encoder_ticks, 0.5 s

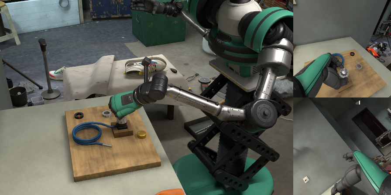R joints -25 -2 78 138 122 -56 13, 267 -433 1093, 77 63 0, 59 -72 35, 96, tips 15 -12 123, 21 106 124, 4 106 125, -13 107 122, -28 104 102. L joints 48 35 -29 93 69 -67 27, 585 105 922, -16 -57 -80, -97 24 2, 18, tips 14 -23 124, 16 -68 126, 7 -44 65, -10 -43 58, -21 -41 52. Torso joints 223. Base. Camera 920 1068 1583, -35 -78 -52, -91 41 0
1760,2030,2934,3614,3441,1416,2193,96,15,-12,123,21,106,124,4,106,125,-13,107,122,-28,104,102,2597,2447,1720,3109,2834,1281,2352,18,14,-23,124,16,-68,126,7,-44,65,-10,-43,58,-21,-41,52,223,0,0,2048

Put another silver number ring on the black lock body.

1760,2029,2934,3615,3441,1417,2193,96,15,-12,123,21,106,124,4,106,125,-13,107,122,-28,104,102,2590,2448,1720,3109,2833,1288,2348,4,15,-27,124,15,-65,125,7,-44,65,-11,-43,57,-21,-42,52,223,0,0,2048
